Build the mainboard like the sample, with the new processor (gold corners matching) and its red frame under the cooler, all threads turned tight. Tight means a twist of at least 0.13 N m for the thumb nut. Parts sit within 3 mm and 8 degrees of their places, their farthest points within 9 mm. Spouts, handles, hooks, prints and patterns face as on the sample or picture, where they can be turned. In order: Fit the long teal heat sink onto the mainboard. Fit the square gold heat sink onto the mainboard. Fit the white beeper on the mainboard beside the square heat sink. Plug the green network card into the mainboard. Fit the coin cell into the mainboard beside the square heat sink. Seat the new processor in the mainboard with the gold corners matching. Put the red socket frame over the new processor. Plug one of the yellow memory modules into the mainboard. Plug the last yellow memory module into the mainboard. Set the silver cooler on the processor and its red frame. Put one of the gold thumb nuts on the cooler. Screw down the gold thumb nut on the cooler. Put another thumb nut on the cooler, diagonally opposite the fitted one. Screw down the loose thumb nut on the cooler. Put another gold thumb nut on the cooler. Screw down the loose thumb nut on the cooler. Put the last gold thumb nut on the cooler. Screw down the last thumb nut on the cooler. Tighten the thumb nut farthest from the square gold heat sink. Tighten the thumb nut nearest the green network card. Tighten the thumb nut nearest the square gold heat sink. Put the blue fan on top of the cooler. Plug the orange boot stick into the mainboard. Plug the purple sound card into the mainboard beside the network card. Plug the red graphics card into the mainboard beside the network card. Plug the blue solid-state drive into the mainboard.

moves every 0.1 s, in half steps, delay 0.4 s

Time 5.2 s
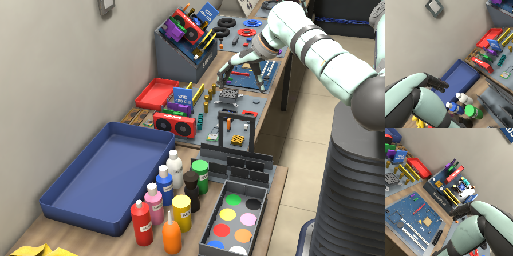C536 R589644631500600500406500534081t513490603i518589604m503590605e681581613 L523631466500600500594500465080t513510603i518411604m503410605e573596391

L490498454
L496498478
L498498485502498501500e513492501
L499496486e520474504
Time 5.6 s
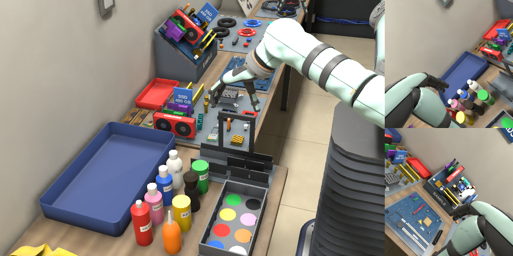C536 R589644631500600500406500534081t513490603i518589604m503590605e681581613 L518631445500600500594500466080t513510603i518411604m503410605e587601383

L501496493499500502500e515468507
Le505482507
hold
hold
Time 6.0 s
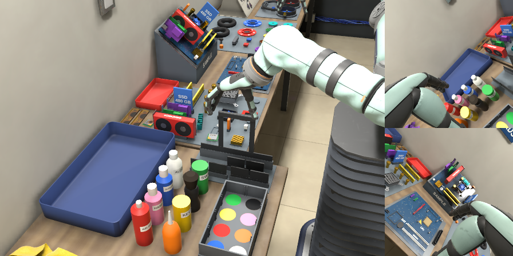C536 R589644631500600500406500534081t513490603i518589604m503590605e681581613 L516631439500600501594500466080t513510603i518411604m503410605e591601381

hold
hold
hold
R501496496496502502500
